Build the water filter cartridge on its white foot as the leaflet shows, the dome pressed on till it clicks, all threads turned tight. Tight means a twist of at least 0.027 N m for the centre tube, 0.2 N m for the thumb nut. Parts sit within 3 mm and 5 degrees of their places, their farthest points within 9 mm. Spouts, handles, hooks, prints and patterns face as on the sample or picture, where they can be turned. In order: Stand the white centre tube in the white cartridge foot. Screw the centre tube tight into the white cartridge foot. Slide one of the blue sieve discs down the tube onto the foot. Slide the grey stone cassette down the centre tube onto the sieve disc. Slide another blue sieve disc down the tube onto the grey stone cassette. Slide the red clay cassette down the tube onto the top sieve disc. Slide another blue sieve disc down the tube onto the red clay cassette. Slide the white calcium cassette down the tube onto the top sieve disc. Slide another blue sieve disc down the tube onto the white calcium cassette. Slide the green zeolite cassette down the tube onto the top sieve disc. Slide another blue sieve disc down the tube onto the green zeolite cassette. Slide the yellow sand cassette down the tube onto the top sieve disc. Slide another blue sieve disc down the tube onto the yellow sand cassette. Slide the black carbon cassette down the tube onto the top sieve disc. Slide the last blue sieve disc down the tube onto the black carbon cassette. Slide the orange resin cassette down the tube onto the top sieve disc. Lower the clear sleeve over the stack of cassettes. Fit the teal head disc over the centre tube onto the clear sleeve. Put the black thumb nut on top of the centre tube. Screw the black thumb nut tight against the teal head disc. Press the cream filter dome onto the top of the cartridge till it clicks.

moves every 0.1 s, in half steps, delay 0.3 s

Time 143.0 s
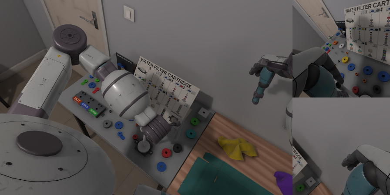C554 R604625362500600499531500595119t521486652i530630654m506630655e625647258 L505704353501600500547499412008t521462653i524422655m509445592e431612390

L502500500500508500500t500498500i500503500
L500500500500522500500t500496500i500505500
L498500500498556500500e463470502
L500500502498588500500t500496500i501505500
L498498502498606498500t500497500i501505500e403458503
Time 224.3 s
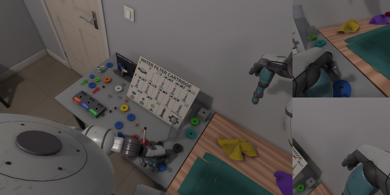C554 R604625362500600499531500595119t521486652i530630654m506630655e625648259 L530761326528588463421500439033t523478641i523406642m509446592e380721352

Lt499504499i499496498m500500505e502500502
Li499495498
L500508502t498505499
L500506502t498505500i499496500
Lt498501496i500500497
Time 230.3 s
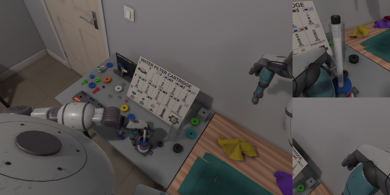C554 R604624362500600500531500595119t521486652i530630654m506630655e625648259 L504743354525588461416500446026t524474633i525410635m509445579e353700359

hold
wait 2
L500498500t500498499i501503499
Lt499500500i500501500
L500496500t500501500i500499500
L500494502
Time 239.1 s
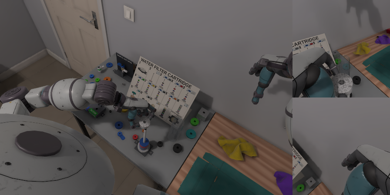C554 R604625362501600499531500595119t521486652i530630654m506630655e625648259 L504696356526589462418500443027t524474633i525409635m509444579e357682373

hold
hold
L497506505498500498500
L494514509499500496500
L494522507e482504490
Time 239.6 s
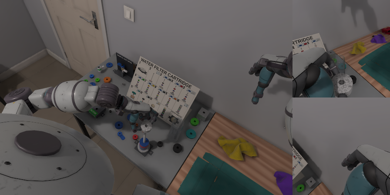C554 R604624362501600500531500595119t521486652i530630654m506630655e625648259 L505698353525589461416500446028t524474633i525409635m509444579e359684373

L498526502
L500532500
L500540500
L500560502
L500580500
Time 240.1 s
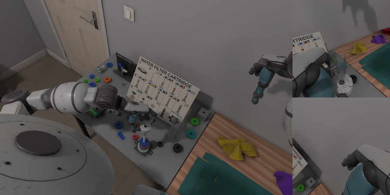C554 R604624362501600500531500595119t521486652i530630654m506630655e625648259 L504702354527588460416501446027t524474633i525409635m509444579e356685371

L500596500
L500602500t501497499i500504499e488538469
L498598500e490532471
L500584500e493528474
L500562500
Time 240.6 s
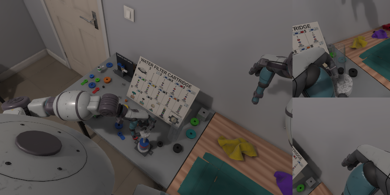C554 R604624362500600500531500595119t521486652i530630654m506630655e625648259 L504722354526588460416501446028t524474633i525409635m509444579e353695363

L500542500
L500526500
L500516500
L500512500
L500512500
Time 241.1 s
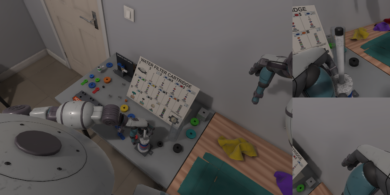C554 R604624362500600500531500595119t521486652i530630654m506630655e625648259 L504739354527588460416501446028t525474633i525409635m509444579e353700359

L500508500
hold
hold
L500498500t500498499i500503499
Lt500499500i500501500
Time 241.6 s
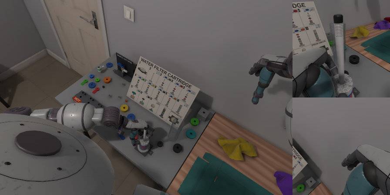C554 R604625362500600500531500595119t521486652i530630654m506630655e625648259 L504743354526588460416501446028t525474633i525409635m509444579e352701358

L500496500t500501500i500499500
L498494502
L494494509t500501500
L489498520500502500500t500501500i500499501
L478504542500508500500t497503504i499497505
L467512565500514500500t496506508i498497508m500501504
L459520583500518500500t497504507i498496507m500501508
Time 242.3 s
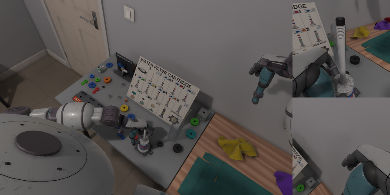C554 R604625362500600500531500595119t521486652i530630654m506630655e625648259 L504742356527588460416501446030t525476634i524407635m509444579e352700358

L453524592500520502500t498502504m500502509
L450526596500520502500t499500502m500500508
L453526594500520500500t499500501m500500506
L453528594500520500500t501501501
L453524594502518502500m500500502
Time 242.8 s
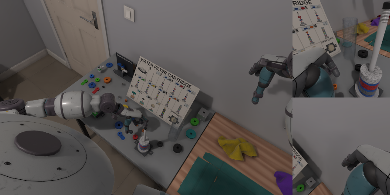C554 R604625362501600500531500595119t521486652i530630654m506630655e625648259 L493746375520588457409500459037t521481641i522402644m509446587e348691362

L459522585502516502500m500500501
L468520573502514502500e523498515
L479520551500510500500e520500513
L488518528500506500500
L494512509
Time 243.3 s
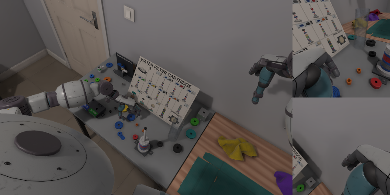C554 R604624362501600500531500595119t521486652i530630654m506630655e625648259 L481753398512588454403500474037t522482643i522402644m509446592e350689365

hold
hold
hold
L510502502t501498497i501502497
L518506504t500498500i500502500
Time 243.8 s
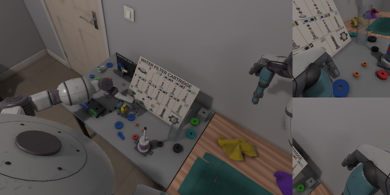C554 R604624362501600500531500595119t521486652i530630654m506630655e625648259 L479755404511588454402500478037t522482643i522402644m509446592e353690366

L520518504t501495499i501505499m500500497
L516528503t501500500i500501500m500500501
L510532502t500498499i500502499m500500499
L504528501502500500500t500497499i500503499m500500496
L500520500m500500496
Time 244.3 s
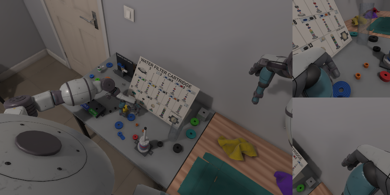C554 R604625362501600500531500595119t521486652i530630654m506630655e625648259 L482758404511588454402500478033t523479642i523406643m509446591e356691367

L500512500m500500496
L500506500t500503500i499496500m500500505
Lt500501500i500498500m500500503
Lt500500499i500500499m500500499
Lt500499499i501503499
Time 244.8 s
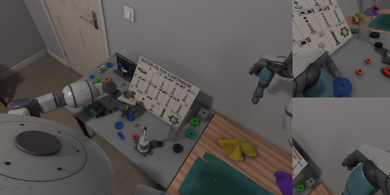C554 R604624362501600500531500595119t521486652i530630654m506630655e625648259 L483763405510588454402500478029t523476640i524409642m509446588e359694367

Lt500498499m500500496
L500504498i500502499m500500496
L501508496m500500496
L501510496t500498499i500501499m500500496
Li500501499m500500496
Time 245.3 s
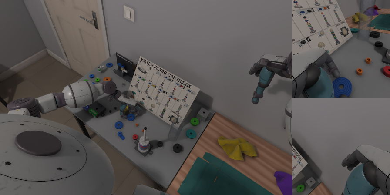C554 R604625362500600500531500595119t521486652i530630654m506630655e625648259 L483764405510588454402500478029t524476639i524408641m509446587e359694367

Lt499498499m500500496
L501508496i500502499m500499497
Lt499498499m500499498
hold
hold
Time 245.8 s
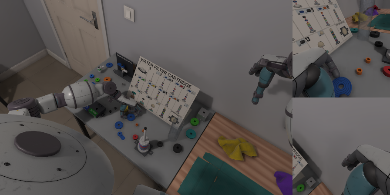C554 R604625362500600500531500595119t521486652i530630654m506630655e625648259 L483764404510589455402500478028t525476638i524409639m509446580e359694366

hold
L500500498
L500492498
L500474498
L503452497t500497499i500502499m500499499e488474510
L505428489500498500500
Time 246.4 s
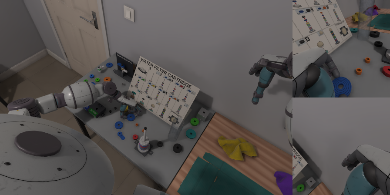C554 R604625362500600499531500595119t521486652i530630654m506630655e625648259 L483764404510588454402500478029t524476637i524409639m509445579e358694366

L507412479500496500500
L511402470500494500500
L517404459500492500500
L522406447500490500500e476460507
L525412440500488500500e478460507
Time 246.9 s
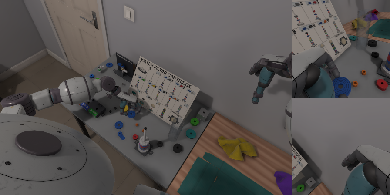C554 R604624362500600500531500595119t521486652i530630654m506630655e625648259 L484747401511589455403500476029t524475637i524409638m509444578e354688368

L526412438500488500500i500502499
L526416436498488500500
L528416437500486500500
L531418435500486500500
L531420431500486500500
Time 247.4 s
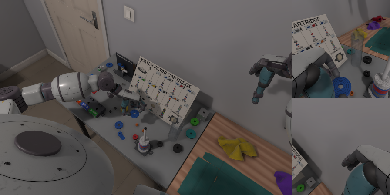C554 R604625362500600499531500595119t521486652i530630654m506630655e625648259 L490723386515589458406500466029t524475637i524409638m509444578e348678370

L532424429498486500500
L533426425498486500500e524480522
L531436423496486499500
L530460427497488497500t501498499
L526490438497490497500
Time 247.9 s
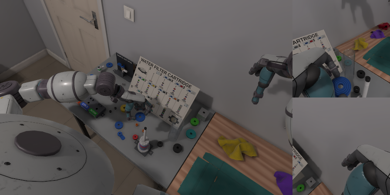C554 R604624362500600499531500595119t521486652i530630654m506630655e625648259 L499702368521589460412500453029t524475637i524409638m509444578e350673373

L514512462
L505522485i500502499
L500518498
L500506500500500500500
hold
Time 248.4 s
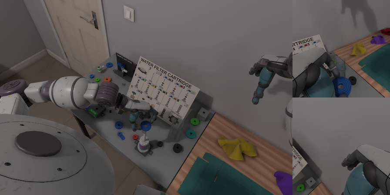C554 R604625362500600500531500595119t521486652i530630654m506630655e625648259 L505697353525588461416500446029t524475636i524409638m509444578e357674376

hold
L500508502
L499516504
L497526503
L498534502
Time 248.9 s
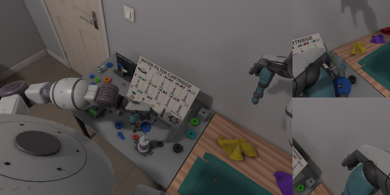C554 R604624362500600500531500595119t521486652i530630654m506630655e625647259 L505698353525588461416500446029t525475636i524409638m509444578e357675376

L500550500e494518489
L500566500e493526486
L500584500e491536477
L500596500e491544474
L500592500e493540474
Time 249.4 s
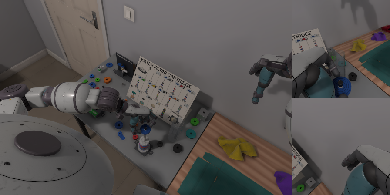C554 R604624362501600500531500595119t521486652i530630654m506630655e625648259 L505708354525588461416500446029t525475636i524409638m509444578e356679373

L498586498e495536476
L500562500
L500544500t499498499
L500528500
L500518502
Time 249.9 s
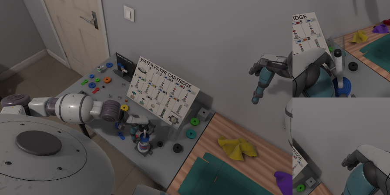C554 R604624362501600500531500595119t521486652i530630654m506630655e625648259 L505731354525588460416500446029t525475636i524409638m509444578e354689367

L500512500
L500512500
hold
hold
L500500500
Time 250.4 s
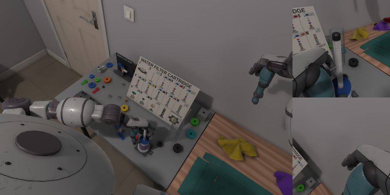C554 R604624362500600500531500595119t521486652i530630654m506630655e625648259 L505737354525588461416500446029t524475636i524409638m509444578e353692365

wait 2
Ri499500500m500492500
Ri496500500m500468494
Ri493500499m501438471
Ri493500499m502436445
hold
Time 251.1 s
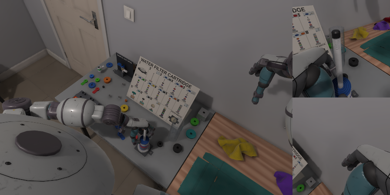C554 R604625362500600500531500595117t521486652i529629654m506619654e625648259 L505738354525588461416500446029t524475636i524409638m509444578e353692365

Lt501497499
Rm501497491
Rm501499493 Li500502499
Lt500498500
hold
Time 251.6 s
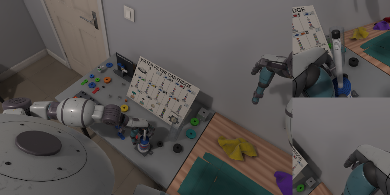C554 R604624362500600500531500595086t521486652i522629653m508555599e625648259 L505738354525588461416500446029t524475635i524409638m509444578e353692365

R500504502500498500500t500503501i500490502 Lt500499500i500501500
R499514504500496500500t500506501i500487502 L500498500t500499500i500500501
R500532508500490500500t500509501i500485501 L500496500t500500501
R501552515500482502500t500511500i500488500 L500496500t499501502i500499502
R502574521502476502500t500511500i500489500 L497496503t499501502i499499502
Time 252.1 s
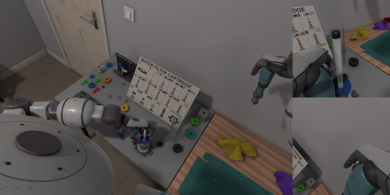C554 R604626362500600500529500596079t522489653i522621654m509555593e625648258 L505738354525588461416500446029t524475636i524408638m509444578e353692365

R503590525502472502500t500511500i500489496 L489498512
R502598527502470502500t500511500i500494499 L474502523500502500500t500502502m500501505
R500600529501468504500t500510500i500495494 L453512537500506500500t500502501i500499500m500502509
R498600528499468504500t500510494i500497494 L434522547500508500500m500501510
R498602528500468502500t500505498i500497495 L422532557500510500500t500501500i500498500m500501509e439452487
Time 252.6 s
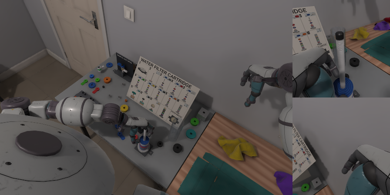C554 R604643367499600500511501599054t522504653i522603653m509555593e625654252 L503737355525589461416500446031t523477638i524406640m509444578e352691365

R497602530502468502500t500503495 L417536560500510500500t500501500m500500506e442452485
R499600531501470504500t500500499 L414538563498510500500
R500600529499470504500t500501498 L414538563498512500500
R498602528499470504500t499502497 L416538566500510502500m500500501
R497602530500470502500t500501497 L421534562500508502500
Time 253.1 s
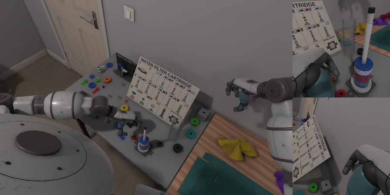C554 R604670374497600499481500598042t522515649i522599647m509555593e623664249 L484744369522589459412500453033t524479639i524405640m509446592e339681362

R497602530498470502500 L428530558500508500500
R497600530497470503500 L445526545500506500500
R495600532497470503500 L465524529
R493600531497470503500e476538546 L484518515
R491600531497470503500e475534550 L495508505
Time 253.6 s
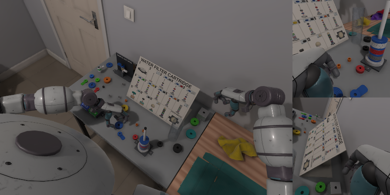C554 R603697382494600496454501589040t522517646i522599647m509555593e619677255 L464753385519588457408500461034t524479639i524405640m509446593e329676356

R487600530497468503500
R481600529497466503500
R477596530495466503500
R475598529496466501500
R474592525496468501500
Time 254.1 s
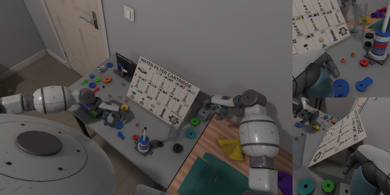C554 R600724390492599491430501572040t522516646i522599647m509555593e611687268 L460756387518588457408500461034t524479639i524405640m509446593e328677355

R475582519496474501500
R481564514496482501500 L500500500
R488544508498488500500
R495524503
R500510500
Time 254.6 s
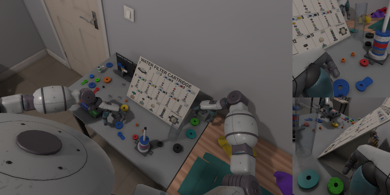C554 R594748396492598485413501549040t522516646i522599647m509555593e601695285 L460756388518588457408500461034t524479639i524405640m509446593e328677355

hold
hold
hold
R493500505
R486504507
R481516510
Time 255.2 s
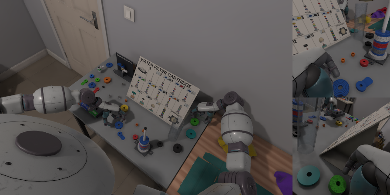C554 R593752396493598484411501546040t522516646i522599647m509555593e598697289 L460756387518588457408500461034t524479639i524405640m509446593e328677355

R483530511
R488538508
R497538503
R500532498
R500522498
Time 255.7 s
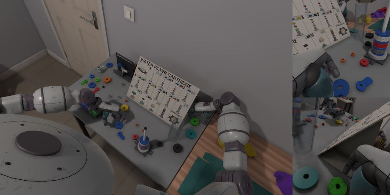C554 R589757398493598484411501546040t522516646i522599647m509555593e596698290 L460756387518588457408500461034t524479639i524405640m509446593e328677355

R500514500
R500510502
hold
hold
hold
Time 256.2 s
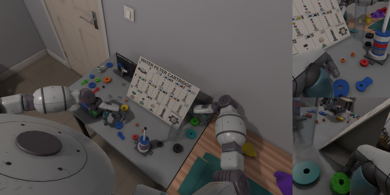C554 R589763398493598484411501546040t522516645i522599647m509555593e594701291 L460755387518588457408500461034t524479639i524405640m509446593e328677355

Rt499501500
R500506500t500502497i501499497
R500510500t501505492i502496492
R498512498t501505492i501496492
R498510498t501505492i501496492
R500506498t501504494i501495495
